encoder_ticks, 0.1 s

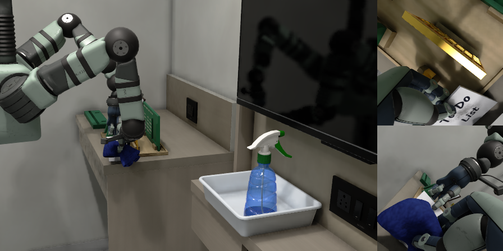R joints 128 21 -8 126 -61 -9 -92, 386 -75 69, 8 50 -86, 19 84 51, 9, tips 23 18 105, 19 42 105, 3 38 105, -10 38 102. L joints 131 13 44 111 33 -33 86, 408 25 65, -22 -71 -67, -6 -67 74, 0, tips 13 -33 105, 21 -44 106, 5 -45 106, -8 -36 47. Torso joints 613. Base. Camera -69 -1418 507, 45 86 -25, 89 -46 2
3508,2283,1959,3478,1356,1942,996,9,23,18,105,19,42,105,3,38,105,-10,38,102,3540,2201,2546,3316,2422,1677,3031,0,13,-33,105,21,-44,106,5,-45,106,-8,-36,47,613,0,0,2048

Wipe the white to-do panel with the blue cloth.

3472,2260,2000,3460,1363,1983,1002,0,15,44,97,16,27,99,4,32,102,-10,38,102,3540,2202,2546,3315,2422,1677,3031,0,16,-45,101,18,-37,104,5,-40,103,-8,-36,47,613,0,0,2048
